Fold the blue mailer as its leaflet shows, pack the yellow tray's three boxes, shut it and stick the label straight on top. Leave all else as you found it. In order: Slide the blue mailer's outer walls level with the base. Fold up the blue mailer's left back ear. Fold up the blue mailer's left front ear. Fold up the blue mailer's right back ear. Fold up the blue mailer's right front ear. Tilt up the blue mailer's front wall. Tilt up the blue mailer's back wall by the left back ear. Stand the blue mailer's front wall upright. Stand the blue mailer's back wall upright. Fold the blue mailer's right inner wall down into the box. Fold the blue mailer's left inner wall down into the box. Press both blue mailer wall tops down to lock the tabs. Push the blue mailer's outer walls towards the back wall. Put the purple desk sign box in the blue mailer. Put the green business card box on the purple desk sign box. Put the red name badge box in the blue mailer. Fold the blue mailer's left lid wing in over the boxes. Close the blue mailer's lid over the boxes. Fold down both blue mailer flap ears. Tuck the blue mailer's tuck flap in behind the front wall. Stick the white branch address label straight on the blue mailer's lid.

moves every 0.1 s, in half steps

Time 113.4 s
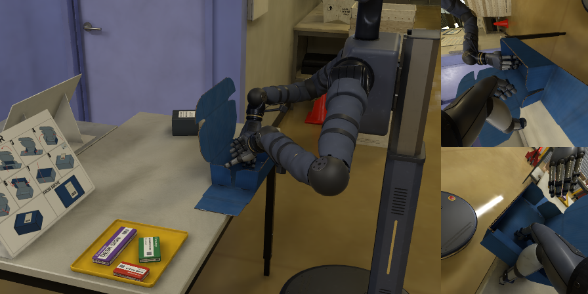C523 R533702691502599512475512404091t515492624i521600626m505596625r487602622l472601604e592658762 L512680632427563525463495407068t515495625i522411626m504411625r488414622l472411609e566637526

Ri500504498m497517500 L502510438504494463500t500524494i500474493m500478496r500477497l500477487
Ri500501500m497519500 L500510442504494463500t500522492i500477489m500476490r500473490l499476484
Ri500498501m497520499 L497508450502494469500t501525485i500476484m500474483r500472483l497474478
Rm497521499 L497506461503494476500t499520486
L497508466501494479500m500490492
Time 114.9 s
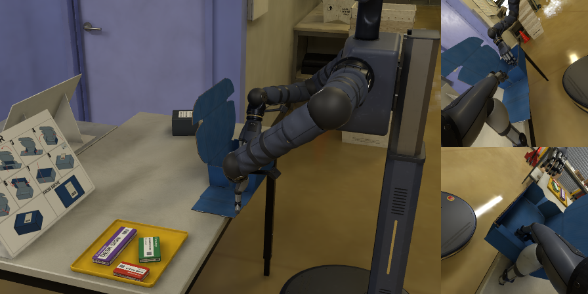C523 R533702691501599511475511404096t515492624i521602625m503607624r487602622l472601604e593658762 L517688592494597525489525404096t515536606i521370607m504369608r488369605l470377586e562597521

Rm500509500 L542562469491520492500
Rm500508500 L552576480488528500500
Rm500508500 L551580484489528503500
Rm500507501 L538570487499514502500
Rm500506501 L525554489512494500500
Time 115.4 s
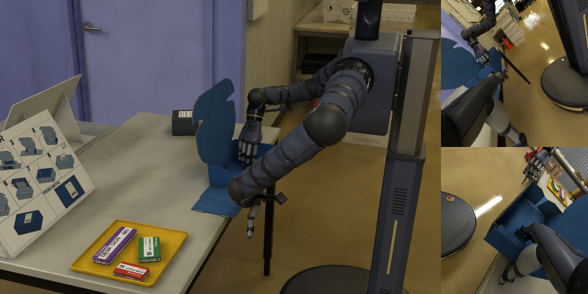C523 R533702691501599511475511404096t515492624i521602625m503606625r487602622l472601604e593658762 L530707584504598520473520406096t515536606i521370607m504369608r488369605l470377586e561607521

Rm500505501 L512536491514486499500
Rm500505501 L505522496510490499500
Rm500505501 L501514498508492498500
Rm500504501 L502514501507494497500
L501514503505494499500
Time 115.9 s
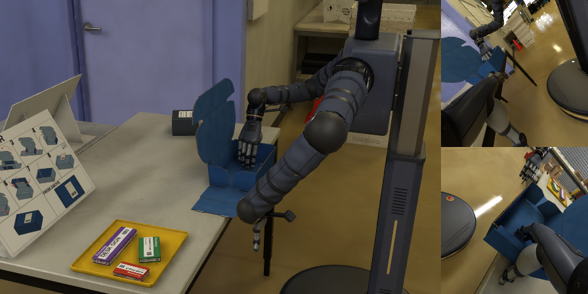C523 R532702690501599510475510404096t515492624i521602625m504605625r487602622l472601604e593658762 L532713583503595530482530406096t515536606i521370607m504369608r488369605l470377586e561611521

Rm500503501 L502514501507494500500e509518496
Rm500502501 L502514497507492500500e520522493
L506528494513484498500e552558491
Rm501501501 L507540488520476498500e585584490
L511548481525470496500e599600498
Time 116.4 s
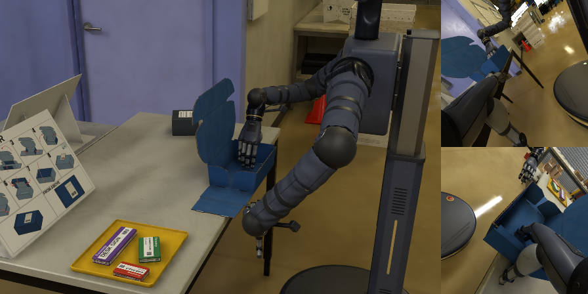C523 R532702690501599510475510404096t515492624i521602625m504605625r487602622l472601604e593658762 L533717584501593537489537408096t515536606i521370607m504369608r488369605l470377586e570622520

Rm500500502 L510548487524472498500e586596512
Rm501500502 L505546496523476500500e572590524
Rm501500502 L508544498523478497500e563584531
L505528499513486498500e540552523
Rm501499502 L502512501504494500500e515518509
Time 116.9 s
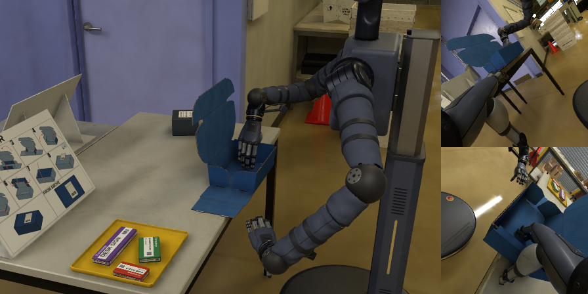C523 R532702690501599511475511404096t515492624i521602625m504604625r487602622l472601604e593658762 L536729582492582556512557419096t515536606i521370607m504369608r488369605l470377586e589644525

L497502501e502502501
Rm501498503
hold
hold
L469506509502502508500t500494506i500507507m500508507r500509507l502508508e499532518
